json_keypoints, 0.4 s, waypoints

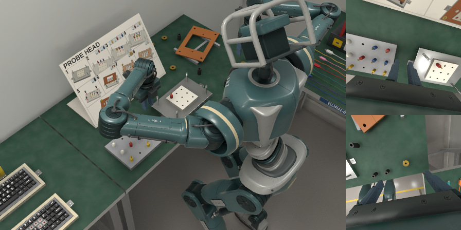R 301 -340 140, 1 1 -100, 0 -100 -1, 110. L 408 169 101, 0 -1 -100, 1 -100 1, 22. Base. Camera -385 871 1357, 43 -45 -78, -74 -68 -1
{"right": {"points": [300.4, -340.7, 260.1, 301.3, -275.1, 140.5, 301.0, -405.1, 139.7]}, "left": {"points": [408.8, 169.4, 220.8, 408.5, 147.7, 100.9, 408.2, 189.9, 100.7]}, "base": [0.0, 0.0, 0.000]}

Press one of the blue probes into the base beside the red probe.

{"right": {"points": [300.6, -340.8, 260.2, 301.4, -275.2, 140.5, 301.2, -405.2, 139.8]}, "left": {"points": [412.3, 256.4, 205.4, 411.7, 235.1, 85.4, 411.4, 277.3, 85.4]}, "base": [-0.2, 0.1, 0.000]}
